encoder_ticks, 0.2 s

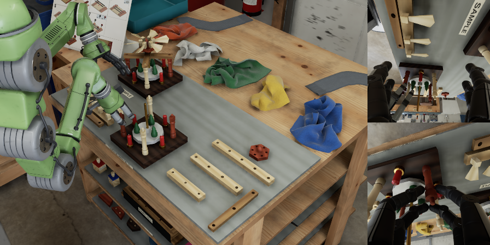R joints -35 -16 22 113 123 120 94, 428 -33 978, 44 -2 -90, 23 97 10, 17, tips 18 -14 145, 18 19 146, -18 8 144, -18 -8 144. L joints 10 -13 58 65 158 140 -48, 492 141 1008, 4 -50 -87, 100 9 0, 126, tips 18 74 147, 18 -74 147, -18 -74 147, -18 74 147. Torso joints 828. Base. Camera -177 -999 1885, 51 57 -64, 73 -68 -2
1645,1862,2299,3334,3452,3415,3122,17,18,-14,145,18,19,146,-18,8,144,-18,-8,144,2158,1898,2710,2784,3841,3646,1500,126,18,74,147,18,-74,147,-18,-74,147,-18,74,147,828,0,0,2048

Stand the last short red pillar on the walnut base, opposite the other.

1644,1857,2338,3342,3411,3479,3073,36,19,-25,146,18,27,146,-18,23,146,-18,-22,146,2158,1897,2710,2785,3841,3646,1500,126,18,74,147,18,-74,147,-18,-74,147,-18,74,147,829,0,0,2048
